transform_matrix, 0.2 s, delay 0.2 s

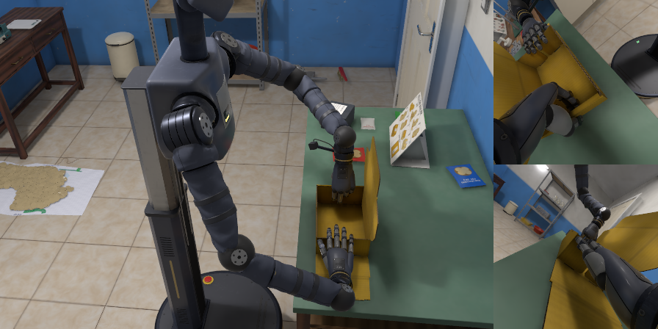R 444 -151 820, 2 62 -79, -4 79 62, 28, tips 55 104 74, 27 142 98, 4 153 102, -18 145 97, -39 123 85. L 455 118 860, 0 31 -95, 0 95 31, 6, tips 15 -36 122, 22 -56 124, 6 -57 123, -10 -42 57, -22 -41 51. Base. Camera 386 -1195 1987, -14 79 -60, 99 14 -6
right matrix: -0.999 -0.040 0.019 0.444 -0.020 0.786 0.618 -0.151 -0.040 0.617 -0.786 0.820; gripper: 0.028; thumb: 0.055 0.104 0.074; index: 0.027 0.142 0.098; middle: 0.004 0.153 0.102; ring: -0.018 0.145 0.097; little: -0.039 0.123 0.085
left matrix: -1.000 0.001 0.001 0.455 0.001 0.950 0.311 0.118 0.000 0.311 -0.950 0.860; gripper: 0.006; thumb: 0.015 -0.036 0.122; index: 0.022 -0.056 0.124; middle: 0.006 -0.057 0.123; ring: -0.010 -0.042 0.057; little: -0.022 -0.041 0.051
base: 0.000 0.000 0.000

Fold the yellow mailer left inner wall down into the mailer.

right matrix: -1.000 -0.027 0.006 0.443 -0.018 0.799 0.601 -0.152 -0.021 0.601 -0.799 0.814; gripper: 0.027; thumb: 0.056 0.104 0.074; index: 0.028 0.140 0.101; little: -0.041 0.117 0.091
left matrix: -1.000 -0.001 -0.001 0.456 -0.002 0.997 0.072 0.124 0.001 0.072 -0.997 0.865; gripper: 0.000; thumb: 0.018 -0.064 0.110; index: 0.021 -0.042 0.119; middle: 0.006 -0.044 0.117; ring: -0.011 -0.042 0.056; little: -0.021 -0.042 0.051
